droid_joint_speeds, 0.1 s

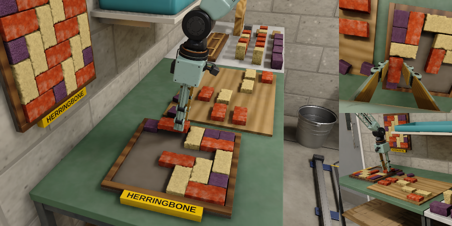R joints -1 39 101 0 33 -2, 852 17 74, 12 0 -99, -5 100 0, 51. Torso joints 29. Base. Camera 621 846 622, 27 -81 -52, -95 -32 1

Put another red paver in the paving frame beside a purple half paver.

[0.00, 0.03, 0.01, 0.00, -0.03, 0.00, 0.77, 0.000, 0.000, 0.000, 0.00]
